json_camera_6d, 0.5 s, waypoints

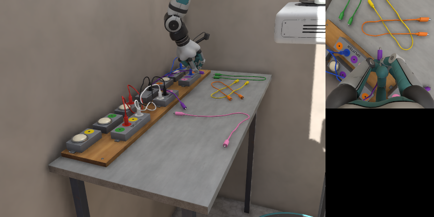R 154 -170 1358, 45 69 57, -54 72 -44, 17, tips 0 19 117, -3 3 131, 3 10 144, 15 -15 90, -11 0 145. Base. Camera 473, -5 -92 -38
{"arm": {"position": [0.154, -0.170, 1.358], "rotation": [0.710, 0.106, -0.696, -0.541, 0.715, -0.443], "gripper": 0.017, "thumb": [0.000, 0.019, 0.117], "index": [-0.003, 0.003, 0.131], "middle": [0.003, 0.010, 0.144], "ring": [0.015, -0.015, 0.090], "little": [-0.011, 0.000, 0.145]}, "base": [0.000, 0.000, 0.000]}

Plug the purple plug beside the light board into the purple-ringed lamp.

{"arm": {"position": [0.123, -0.235, 1.379], "rotation": [0.516, 0.563, -0.646, -0.856, 0.302, -0.420], "gripper": 0.019, "thumb": [0.000, 0.026, 0.106], "index": [-0.014, 0.005, 0.119], "middle": [-0.005, 0.002, 0.137], "ring": [0.012, -0.017, 0.093], "little": [-0.005, 0.003, 0.140]}, "base": [0.000, 0.000, 0.000]}
